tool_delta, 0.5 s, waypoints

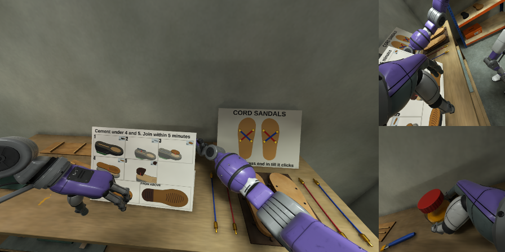R -51 457 536, -89 43 15, 16 0 99, 60, tips 15 11 125, 22 89 128, 5 83 126, -10 43 56. L -226 360 173, -1 100 0, -98 -1 -19, 80, tips 15 1 125, 23 -94 126, 6 -94 125, -10 -40 66. Base. Camera 533, 0 52 85, 100 0 0

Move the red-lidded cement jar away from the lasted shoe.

R481500534500500500485t505547485i501491500m500476494r500500500 L500500499501500500501i500500500m500500500r500500500 B500500500
